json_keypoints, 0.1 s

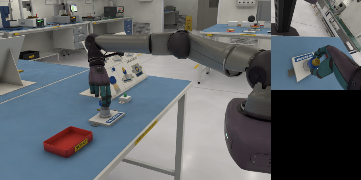R 587 -185 73, 1 0 -100, -50 87 0, 37, tips 15 21 124, 25 73 126, 7 73 125, -10 43 55, -22 42 51. Base. Camera 232 711 444, 24 -92 -32, -97 -25 -1
{"arm": {"points": [586.1, -184.6, 193.4, 601.2, -209.2, 73.6, 573.1, -159.9, 73.3], "thumb": [15.0, 21.0, 124.2], "index": [24.7, 72.7, 125.6], "middle": [6.5, 72.6, 125.1], "ring": [-9.7, 42.9, 55.4], "little": [-21.9, 42.2, 50.8]}, "base": [0.0, 0.0, 0.000]}

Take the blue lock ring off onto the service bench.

{"arm": {"points": [586.7, -185.2, 195.8, 597.3, -203.1, 75.7, 575.7, -166.8, 75.8], "thumb": [15.8, 41.3, 119.3], "index": [23.0, 61.8, 123.4], "middle": [6.3, 61.9, 122.3], "ring": [-9.8, 43.2, 55.1], "little": [-21.4, 41.8, 51.1]}, "base": [0.1, 0.0, 0.000]}
